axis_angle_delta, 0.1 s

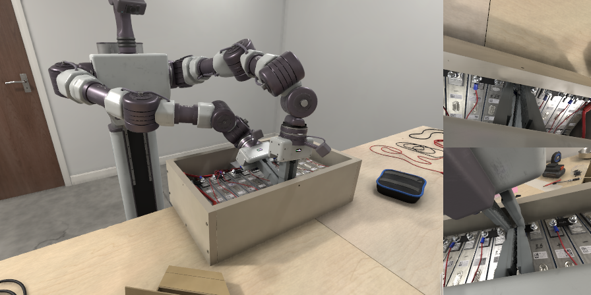R 671 235 109, 90 5 -44, 6 -100 0, 4. L 683 237 104, 6 -12 -99, 2 -99 12, 14. Camera 1075 -174 443, -81 46 -38, 49 87 -1

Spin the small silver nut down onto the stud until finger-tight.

right position: 0.0 0.0 -0.1; rotation: -0.67 0.51 -0.54 0.3; gripper: 0.0
left position: -0.4 -0.4 0.0; rotation: 0.56 0.12 0.82 0.2; gripper: 1.4
